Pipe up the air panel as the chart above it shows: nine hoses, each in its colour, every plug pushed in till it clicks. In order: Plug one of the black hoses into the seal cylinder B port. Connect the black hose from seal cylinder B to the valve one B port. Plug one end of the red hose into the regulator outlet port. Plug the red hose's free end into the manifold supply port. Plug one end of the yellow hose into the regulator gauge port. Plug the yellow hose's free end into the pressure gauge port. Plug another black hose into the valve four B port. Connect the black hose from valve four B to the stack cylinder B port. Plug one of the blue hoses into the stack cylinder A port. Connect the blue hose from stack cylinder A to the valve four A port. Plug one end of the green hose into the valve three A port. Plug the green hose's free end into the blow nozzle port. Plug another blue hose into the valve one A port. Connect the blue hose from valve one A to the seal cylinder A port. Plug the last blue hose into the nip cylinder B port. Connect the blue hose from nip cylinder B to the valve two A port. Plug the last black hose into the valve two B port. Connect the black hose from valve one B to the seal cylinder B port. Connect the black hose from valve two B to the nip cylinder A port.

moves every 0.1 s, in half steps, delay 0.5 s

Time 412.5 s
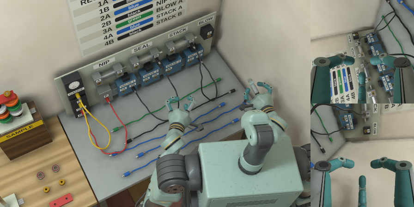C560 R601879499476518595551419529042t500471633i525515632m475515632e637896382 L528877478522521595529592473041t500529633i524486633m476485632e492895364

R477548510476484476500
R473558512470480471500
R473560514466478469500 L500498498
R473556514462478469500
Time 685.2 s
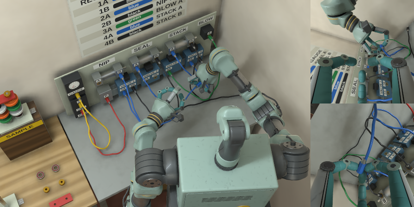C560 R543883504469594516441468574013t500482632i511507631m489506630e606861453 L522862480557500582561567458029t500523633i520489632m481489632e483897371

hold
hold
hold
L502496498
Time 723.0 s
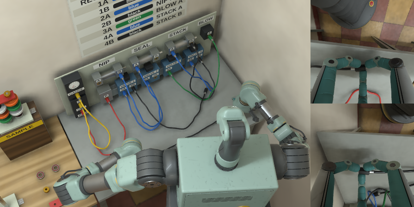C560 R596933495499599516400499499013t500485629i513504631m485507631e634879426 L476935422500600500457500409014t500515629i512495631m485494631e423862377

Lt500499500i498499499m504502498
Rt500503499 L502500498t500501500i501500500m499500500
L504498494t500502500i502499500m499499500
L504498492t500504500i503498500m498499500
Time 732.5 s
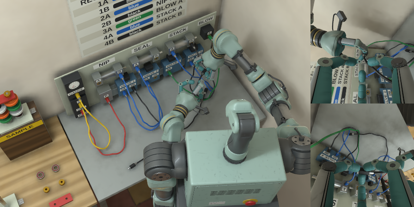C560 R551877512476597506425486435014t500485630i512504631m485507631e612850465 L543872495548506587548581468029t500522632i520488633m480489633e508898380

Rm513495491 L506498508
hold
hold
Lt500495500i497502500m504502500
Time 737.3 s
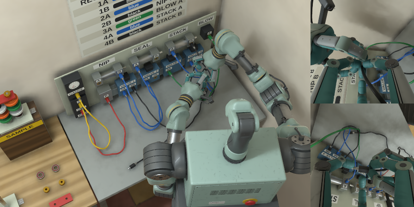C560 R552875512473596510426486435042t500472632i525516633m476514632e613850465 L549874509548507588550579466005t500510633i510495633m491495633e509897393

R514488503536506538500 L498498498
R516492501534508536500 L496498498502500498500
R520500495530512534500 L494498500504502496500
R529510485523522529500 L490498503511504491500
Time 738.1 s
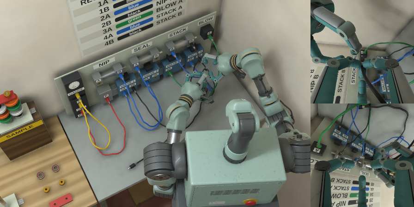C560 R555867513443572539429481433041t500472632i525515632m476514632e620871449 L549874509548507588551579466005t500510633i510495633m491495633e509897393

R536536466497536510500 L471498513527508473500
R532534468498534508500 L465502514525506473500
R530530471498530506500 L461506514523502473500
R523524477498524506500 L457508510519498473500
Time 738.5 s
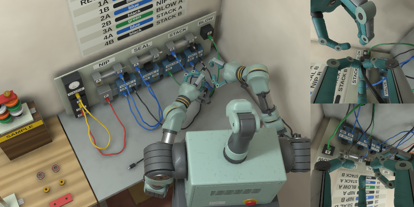C560 R561871511441558556421476443041t500472632i525515632m476514632e621883434 L547874510550494586556578472005t500510633i510495633m491495633e500897394

R521516481498518504500 L460508506515492473500
R513508489 L462512500505484472500e512506501
R506502492 L462516498495476472500
R502500496500502500500 L460524494485468473500
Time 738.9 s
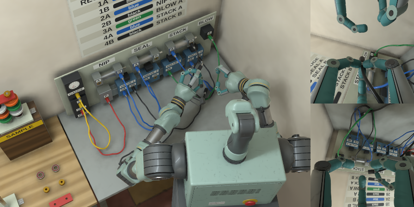C560 R567877506451556566413471460041t500472632i525515632m476514632e618890421 L543874512552474582566572481005t500510633i510495633m491495633e475890405

L454526496481462475500
L454528494477460475500i483510486
L454526494477460477500i484509486
L458526494479464479500
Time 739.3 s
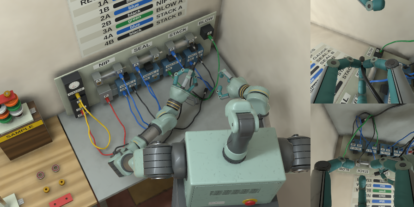C560 R570880503456556570410469469041t500472632i525515632m476514632e616893413 L536875514543461582577563489005t500510633i510495633m491495633e467884411

L464522494483470481500
L474516495487476485500
L482510495491484489500
hold
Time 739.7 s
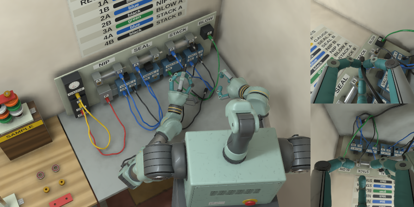C560 R570880503457556570410469470041t500472632i525515632m476514632e616893413 L528880514520466592586550500005t500510633i510495633m491495634e477891402

L494500498
hold
hold
hold
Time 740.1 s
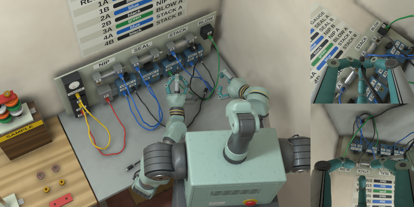C560 R570880503457556570410469469041t500472632i525515632m476514632e616893413 L522884513501474597590542510005t500510633i510495633m491495634e489896393

L498506500498496496500
L494518502494492494500
L490538505489486485500
L485556509485482481500
L481574513479476475500
L475582517477472473500
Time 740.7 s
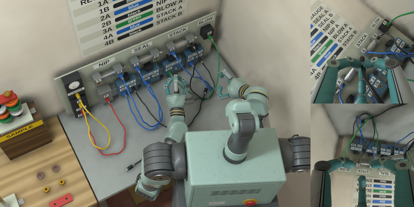C560 R570880503457556570410469469041t500472632i525515632m476514632e616893413 L521885513499476597591541512005t500510633i510495633m491495634e493897392

L473586519477470473500
L473588519477468477500i483510485m519511484e550492537
L473584517479468481500e538490548
L471580519483468487500i484509486m518510485e529486558
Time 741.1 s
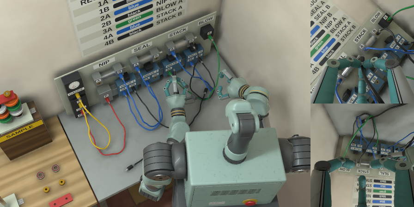C560 R570880503457556570410469469041t500472632i525515632m476514632e616893413 L519890514491480598592536515005t500510633i510495633m491495634e497897392

L469572520486470491500t500486490i482510484m519511483e527482563
L467562524492474496500t500485488i480511481m521512480
L466546528496480498500t500484487i478512479m523513478
L466532530500486500500t500485488i480511481m521513480
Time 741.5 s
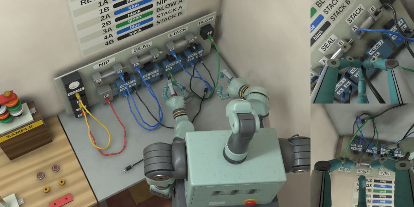C560 R570880503457556570410469469041t500472632i525515632m476514632e616893413 L515902517476493597593526525005t500510633i510495633m491495634e507897395

L473518527t500488491i483509486m518510485
L479508521
L487500511
hold
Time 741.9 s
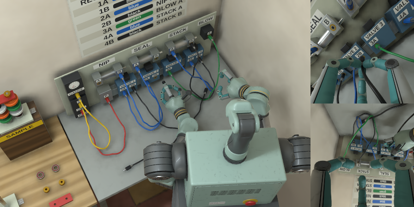C560 R570880503457556570410469469041t500472632i525515632m476514632e616893413 L509917521458504591589522540005t500510633i510495633m491495634e511894404

hold
hold
hold
L498498502
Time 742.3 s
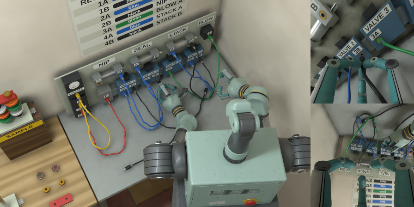C560 R570880503457556570410469469041t500472632i525515632m476514632e616893413 L505922525453504588586522545005t500510633i510495633m491495634e511891412

L496498506
L493498510498500502500
L491498512
L491498512
L493498510
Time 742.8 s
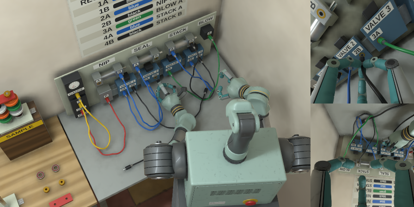C560 R570880503457556570410469469041t500472632i525515632m476514632e616893413 L504922526453504588586522545005t500510633i510495633m491495634e511891413

L496496506
L496496504
L496496504t500486490i481510484m519511483
Lt500485488i480511481m521512480
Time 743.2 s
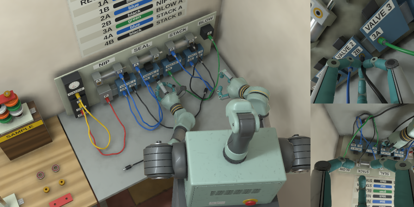C560 R570880503457556570410469469041t500472632i525515632m476514632e616893413 L503922528453505588586523545005t500510633i510495633m491495634e510890415

Lt500484487i478512479m523513478
hold
hold
L494494508
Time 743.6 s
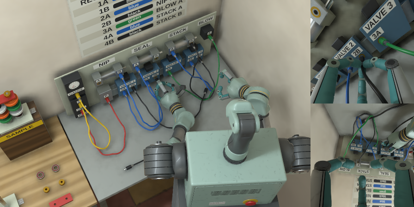C560 R571880503457556570410469469041t500472632i525515632m476514632e616893413 L502922529453505588586523545005t500510633i510495633m491495634e510890416

L491494512
L487492517
L485492521
L483492523
L479490527
L476490531
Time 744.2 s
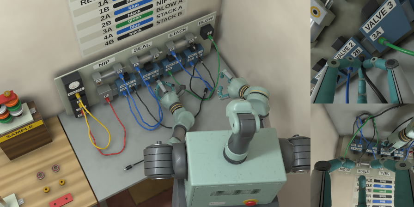C560 R571880503457556570410469469041t500472632i525515632m476514632e616893413 L502922529453505588586523545005t500510633i510495633m491495634e510890416

L476488533
hold
L481486527
hold
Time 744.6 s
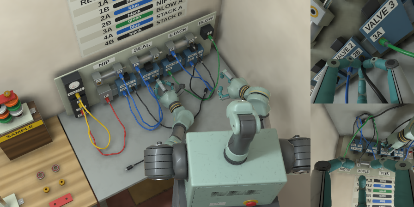C560 R571880503457556571410469469041t500472632i525515632m476514632e616893413 L502922530453505588586523545005t500510633i510495633m491495633e510889418

hold
L491490512
L500494498
L502494494
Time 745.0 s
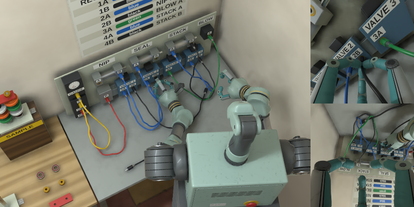C560 R571880503457556571410469469041t500472632i525515632m476514632e616893413 L501922531453506588586524544005t500510632i510494632m491495633e510888420

L502494494t500484488i479512481m523513479
R500496496 Lt500492492i486508487m515509486
Lt500506499i502499497m498499496
L502494496t500517501i514492500m485492499
Lt500519502i516490501m483489500
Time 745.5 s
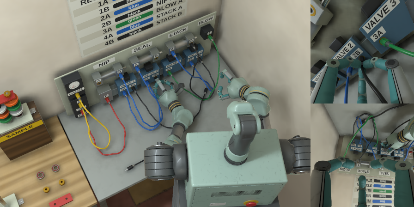C560 R571880503457556570410469469041t500472632i525515632m476514632e616893413 L501922531453505588586523545005t500510632i510494632m491495633e510888419

Li515491502m484490501
Lt500505500i507496501m493495501
Li502499500m498499500
Lt500499499
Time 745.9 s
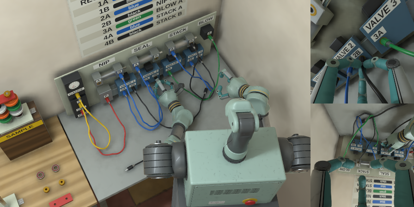C560 R570880504457556570410469469041t500472632i525515632m476514632e616893413 L501922531453505588586523545007t500513631i510495631m491495632e510889418

hold
hold
hold
hold
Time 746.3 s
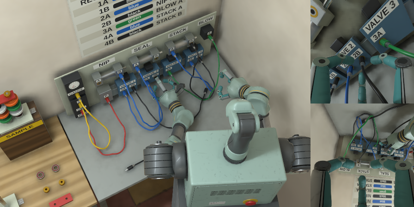C560 R571880503457556570410469469041t500472632i525515632m476514632e616893413 L502922531453505588586523545043t500529633i525486633m474485632e510889418

hold
L500498496
L502498492
L507496486
L517494475500502500500
L528490465500504498500
L542482456500506498500
L553470453500510498500
L558452457504514500500e501520442
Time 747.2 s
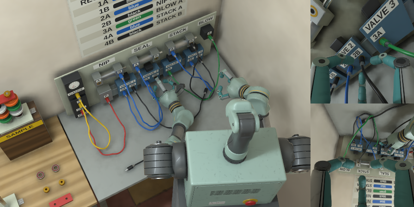C560 R570880503457556570410469469041t500472632i525515632m476514632e616893413 L502922530453505588586523545042t500529633i525486633m475485632e510889418

L554434461508516502500e491518445
L546420466514520507500
L536410466518522509500
L528406465522526509500
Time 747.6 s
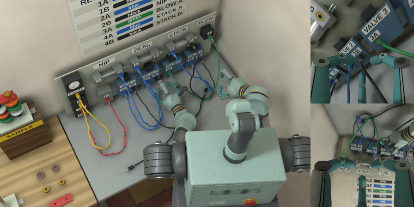C560 R570880503457556570410469469041t500472632i525515632m476514632e616893413 L506921525455506589587523543042t500529633i525486633m475485632e511891412

L524404461522528509500
L520404459524530509500
L518404459521532511500
L514408457517532515500
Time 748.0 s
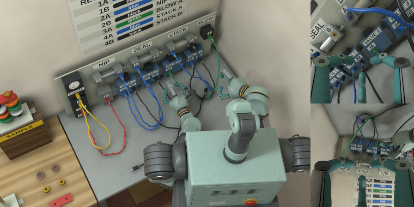C560 R571880503457556570410469469041t500472632i525515632m476514632e616893413 L515913520462503592590522536042t500529633i525486633m475485632e511895402

L508412452513532521500e420500466
L503416446505532528500e406494467
L497418442500532536500e385486474
L493420440496532540500e364472487
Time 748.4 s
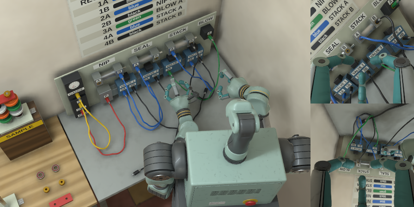C560 R571880503457556570410469469041t500472632i525515632m476514632e616893413 L520896514478489597594524524042t500529633i525486633m475485632e504897394

L493422440494532542500
L491428437494532542500
L489434437492532542500
L487440437492530542500
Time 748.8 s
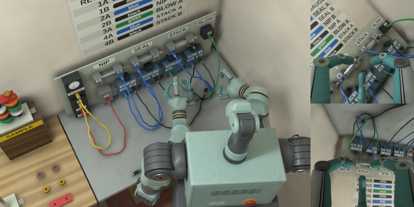C560 R571880503457556570410469469041t500472632i525515632m476514632e616893413 L522882507497482598594534509042t500529633i525486633m475485632e492897387

L485446439492528540500
L489456447494524534500
L492468460497518526500
L495480476497512514500
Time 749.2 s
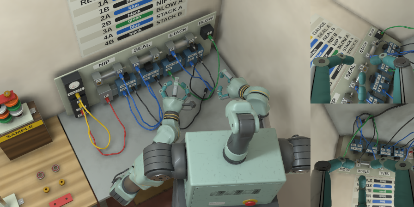C560 R570880503457556570410469469041t500472632i525515632m476514632e616893413 L521870497518487597584554492042t500529633i525486633m475485632e469891386

hold
L500494496500502502500
hold
hold
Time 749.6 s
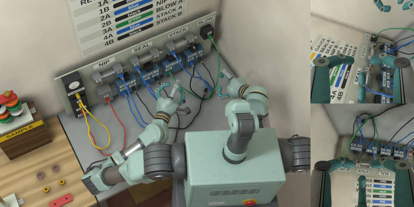C560 R570880503457556570410469469041t500472632i525515632m476514632e616893413 L519862488535497594568569477042t500529633i525486633m475485632e445876391

hold
hold
R500500496498498498500
R496502496494496494500
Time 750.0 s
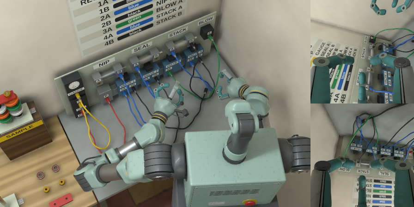C560 R570880503457556570410469469041t500472632i525515632m476514632e616893413 L518861486538499592564572474042t500529633i525486633m475485632e439871393

R492508494489492489500
R490514493483488483500e488486539
R486520491475484477500 L502498498
R483524489471482472500
R479526489468480470500
R479528487468478468500
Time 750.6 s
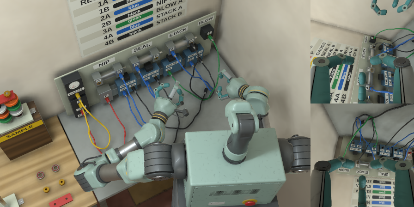C560 R570880503457557570410469469041t500472632i525515632m476514632e616893414 L519861486538499592564572474042t500529633i525486633m475485632e439871393

R477528487466476468500
R477530487466476466500
R477532489468478468500e485462563
R476538491471480470500e499460560
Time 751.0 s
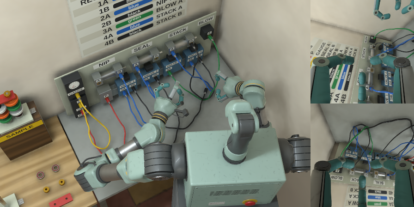C560 R567885501459571557409477465041t500472632i525515632m476514632e614891421 L519861486538499592564572474042t500529633i525486633m475485632e439871393

R476546493475482475500e511464553
R474554493479484477500e510470541
R472564495485486483500e495484522
R470572496491488485500
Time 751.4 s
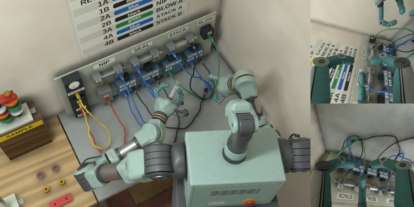C560 R563890499468587537411485457041t500472632i525515632m476514632e610886431 L519861486538499592564572474042t500529633i525486633m475485632e439871392

R468578498495490490500
R466578500496490492500
R470570500498492494500
R476562501498494494500
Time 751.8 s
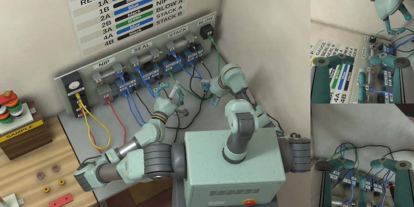C560 R559898498478595522414492450041t500472632i525515632m476514632e611880439 L519861486538499592564572474042t500529633i525486633m475485632e439871392

R482546499500496496500
R488532499500496496500
R494516498
hold
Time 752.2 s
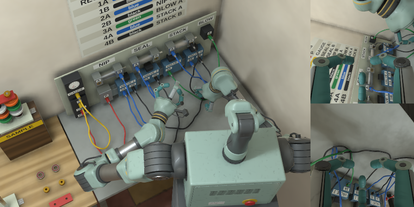C560 R554911498483597517417495445041t500472632i525515632m476514632e608880439 L518861486538499592564572474042t500529633i525486633m475485632e439871392

hold
hold
hold
hold
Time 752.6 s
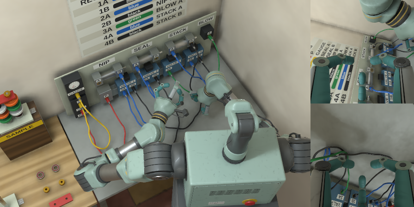C560 R551919498486598516418497443041t500472632i525515632m476514632e605880439 L519861486538499592564572474042t500529633i525486633m475485632e439871392

hold
R504496498
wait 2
R502508500
R500520500
R500542502
R498556502
R498568504500498500500
R498568504
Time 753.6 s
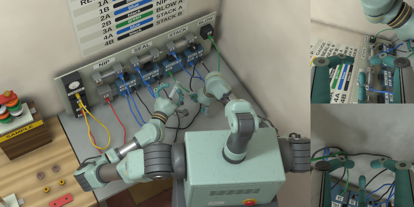C560 R551920498486598516418498442041t500472632i525515632m476514632e605880439 L519861486538499592564572474042t500529633i525486633m475485632e439871392

R498558502
R500546500
R500532498
R502520498
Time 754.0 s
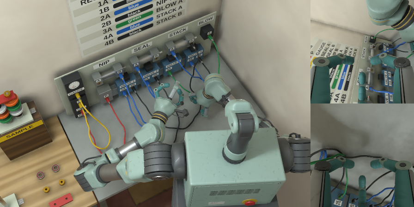C560 R551925499486598516418497442041t500472632i525515632m476514632e605881438 L518861486538499592564572474042t500529633i525486633m475485632e439871392

R502510498
hold
hold
Rt500504500i497498500m503498500
